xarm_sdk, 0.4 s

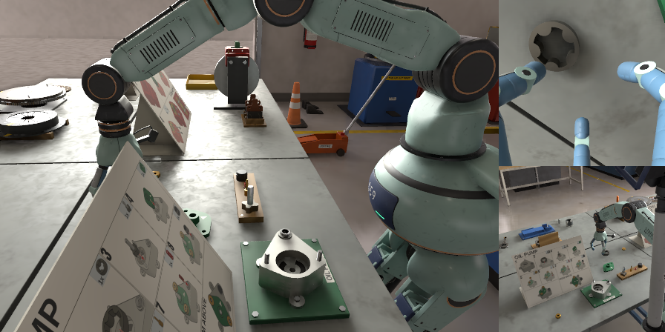R 650 31 58, 1 -1 -100, -39 92 -1, 81, tips 0 -48 146, 42 24 147, -42 24 147. Base. Camera 416 678 456, -5 -89 -45, -100 4 2
arm.set_servo_cartesian([650.5, 30.5, 58.2, -179.5, 0.2, -157.2])
arm.set_gripper_position(482)
arm.move_thumb(0.0, -48.5, 146.5)
arm.move_index(41.6, 24.3, 146.5)
arm.move_middle(-41.6, 24.3, 146.5)
base.move(0.0, 0.0, 0.0)

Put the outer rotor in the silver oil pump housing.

arm.set_servo_cartesian([654.3, -7.9, 54.9, -179.5, 0.3, -159.1])
arm.set_gripper_position(481)
arm.move_thumb(0.0, -48.2, 146.5)
arm.move_index(41.9, 24.6, 146.5)
arm.move_middle(-41.9, 24.6, 146.5)
base.move(0.0, 0.1, 0.0)
